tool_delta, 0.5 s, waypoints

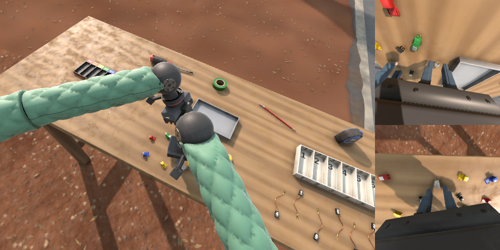R 58 592 227, 0 100 1, -98 0 19, 27. L 59 591 358, 37 91 -20, 48 0 88, 23. Camera 621, 9 85 53, 99 -11 0

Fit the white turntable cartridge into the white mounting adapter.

R500501516501501501500 L500500516500499500500
